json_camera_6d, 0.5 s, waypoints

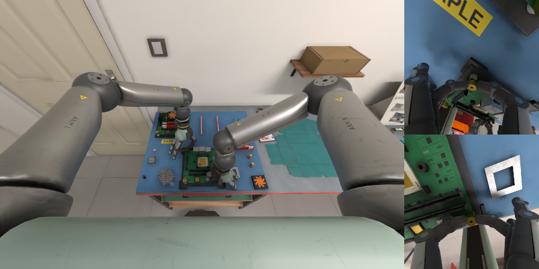R 86 221 650, 4 59 81, 98 15 -15, 13, tips 0 -17 129, 23 81 144, 0 14 131, -23 78 145. L -89 85 744, 1 83 55, 85 -30 43, 12, tips 0 17 129, 23 -84 143, 0 -13 131, -23 -78 145. Base. Head 0 54. Camera 693, 0 -58 -81
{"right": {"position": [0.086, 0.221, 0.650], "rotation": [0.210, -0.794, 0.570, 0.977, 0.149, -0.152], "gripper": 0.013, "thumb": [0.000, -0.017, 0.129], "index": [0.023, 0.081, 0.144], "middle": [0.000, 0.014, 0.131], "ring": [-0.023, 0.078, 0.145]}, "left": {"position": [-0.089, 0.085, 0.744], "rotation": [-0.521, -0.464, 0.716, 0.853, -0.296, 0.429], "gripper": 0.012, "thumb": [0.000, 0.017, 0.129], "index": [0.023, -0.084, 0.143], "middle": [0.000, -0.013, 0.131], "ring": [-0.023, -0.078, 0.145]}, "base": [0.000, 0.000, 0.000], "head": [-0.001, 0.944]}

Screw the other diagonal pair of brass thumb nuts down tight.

{"right": {"position": [0.084, 0.222, 0.649], "rotation": [0.426, -0.733, 0.531, 0.904, 0.327, -0.274], "gripper": 0.000, "thumb": [0.000, 0.002, 0.116], "index": [0.023, 0.081, 0.144], "middle": [0.000, -0.015, 0.109], "ring": [-0.023, 0.078, 0.146]}, "left": {"position": [-0.089, 0.088, 0.742], "rotation": [-0.854, -0.159, 0.496, 0.485, -0.591, 0.645], "gripper": 0.023, "thumb": [0.000, 0.023, 0.130], "index": [0.023, -0.088, 0.141], "middle": [0.000, -0.020, 0.131], "ring": [-0.023, -0.083, 0.143]}, "base": [0.000, 0.000, 0.000], "head": [-0.001, 0.944]}
